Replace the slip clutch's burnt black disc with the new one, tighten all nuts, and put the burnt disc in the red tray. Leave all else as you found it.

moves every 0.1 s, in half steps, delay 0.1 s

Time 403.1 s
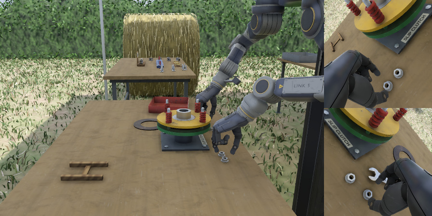C515 R549590544500600500407500463020t515523624i515571625m506544574r490540566l479539560e603519625 L552590460500600500595500469021t515478624i515428626m506457574r490460566l479461559e621528387

R507530504500512500500t501507499i501493499m500500499r500500499l500500499 L503530497500526500500t500493499i501509498m500500499r500500499l500500499
R505530505t500502500i500498500m499500500r500499500l499500500 L503530497500518500500t500499500i500503500m500500501r500499500l500501500
R504524501t501507499i501493499m500500499r500500499l500500499 L504524499500506500500t501493499i501507499m500500499r500500499l500500499
R504512499t500500501i500499500m500500501r500500501l500500501 Lt500502500i500498500m500500501r500500501l500500501
Rt500505499i500494499m500500499r500501499l500500499 L502502501t500501500i500497500
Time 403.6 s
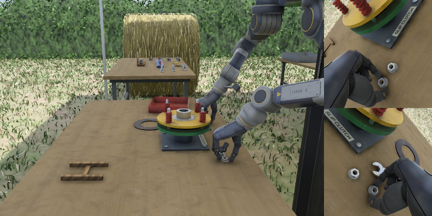C515 R550597545500600500405500468011t516529623i516565625m506543573r490540565l479539559e607524623 L552597459500600500590500457011t515472624i516436625m506457573r490460565l479461559e618525384

R500500502t499496501i499504501m500500501r500500501l500500501 Li499496501
hold
Rt500501501i500498501 Lt500497500i500502500
Rt500505500 Lt500496500i500505500
Rt500506500i500494500 Lt500496500
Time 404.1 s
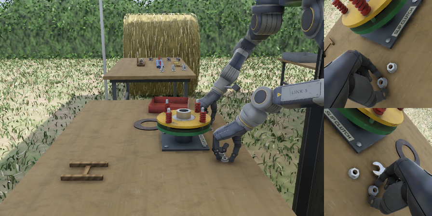C515 R550597545500600500405500468012t515528625i515566626m506543574r490540566l478539560e607524623 L552597460500600500590500457013t515473624i515433625m506457575r490460566l478461560e618525385

Rt500505500i501493500 Lt500497500i500505500
Rt500504500i501493500 L502500500t500497500i501505500
Rt500501500i501496499 Lt500497500i501505500
Rt500507497i501490496m500500499r500500499l500500499 Lt500497500i501506500
Rt501514495i502485494m500500497r500500497l501500497 Lt500501500i500502499
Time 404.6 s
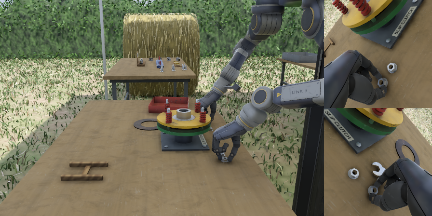C515 R550597545500600500405499468005t515532625i516561626m506543574r490540566l478539560e607524623 L552597460500600500590500457006t515469624i516439626m506457575r490460566l478461560e618525385

Rt502518493i503483493 Lt501494498i501508497m500500498r500500499l501500499
Rt502518494i503484494m500500497r500500497l501501497 Lt501487496i502513495m500500497r500500497l501500497
R502496500m500500497r500500497l501500497 L502496500t501483494i502515494m500500497
R502472500500502500500m500500497r500500497l501500498 L500470500t501484495m500500497r500500497l501500497
R500444498500508500500m500500497r500500497l500500498 L498440500i503515494m500500497r500500497l501500497
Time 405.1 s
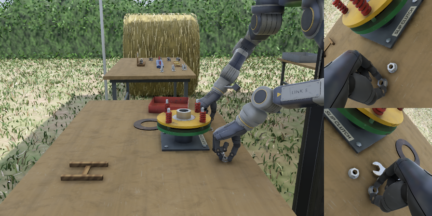C515 R550596545500600500405500468004t515533624i516559625m506544570r490540562l479539555e607524623 L552596459500600500590500457004t515468624i516441625m507456572r490460564l479461557e618525384

R495414495500520500500e482496500 L493410504m500500497r500500497
R487394491500530500500m500500497r500501497l500500498 L487388505t502484495m500500497r500500497l500500498
R485384489500536500500 L485378506e447426476
R485384487502538500500t503517494m500500497l500501498 L484380510i502515495m500500497r500499497l500499498
R475400481502536500500m500500497r499501498e398568428 L478404530
